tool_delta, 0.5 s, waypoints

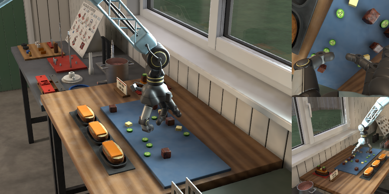R 36 734 1347, 1 100 1, 57 -1 82, 30, tips 0 -29 158, 30 124 158, 0 25 160, -30 120 161. Base. Camera 800, 0 42 91, 100 0 0

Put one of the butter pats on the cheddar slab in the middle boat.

R464615515499501460497t500502500i500501499m500499501r500503497 B500500500
